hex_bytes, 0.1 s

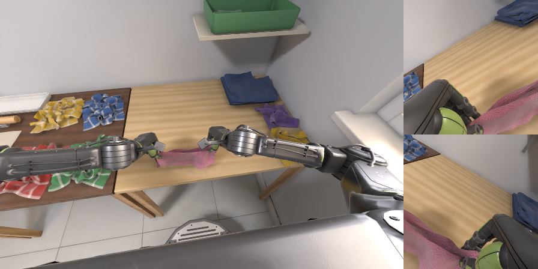R 34 531 323, -21 98 -1, -19 -3 98, 2, tips 16 34 125, 23 51 126, 6 51 125, -13 47 122, -27 49 109. L -165 532 299, 21 98 3, 8 2 -100, 4, tips 17 -30 125, 22 -50 126, 2 -49 126, -12 -47 122, -28 -49 109. Base. Head -8 54. Camera 1431, 0 81 59, 100 0 0

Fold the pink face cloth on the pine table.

802793810800800800FFF80080080080080080080080080080080080080080080080F86A80D7FA7F37FEFFF800800800800800800800800800800800800800800800800800800800800
